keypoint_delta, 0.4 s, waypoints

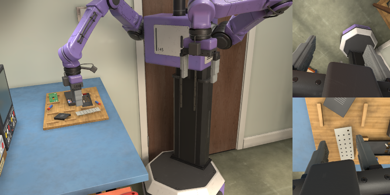R -318 446 1087, 0 100 0, -47 0 88, 55. L 161 276 847, 0 100 0, -81 0 59, 94. Camera 526, -1 38 93, 100 4 0

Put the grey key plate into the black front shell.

R497552504497500499501500501 L500500500501500500501500500
